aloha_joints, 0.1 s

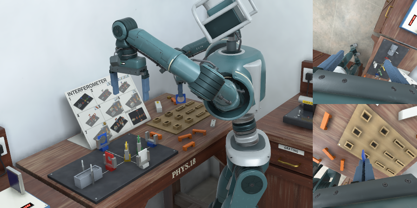R joints 55 104 -66 132 -91 77 18, 269 -405 1016, 0 -1 -100, 22 -98 1, 4. L joints 160 61 -127 94 -58 115 -89, 360 378 1329, 0 1 -100, 89 -46 0, 110. Torso joints 477. Base. Camera 90 1652 1824, 14 -91 -38, -99 -12 -7
[2.792, 1.065, -2.218, 1.639, -1.020, 2.004, -1.545, 1.00, 0.954, 1.815, -1.149, 2.312, -1.594, 1.351, 0.314, 0.03, 0.477, 0.000, 0.000, 0.000]

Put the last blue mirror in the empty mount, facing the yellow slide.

[2.792, 1.065, -2.218, 1.638, -1.020, 2.003, -1.546, 1.00, 0.953, 1.593, -1.076, 2.344, -1.648, 1.476, 0.715, 0.00, 0.477, 0.000, 0.000, 0.000]
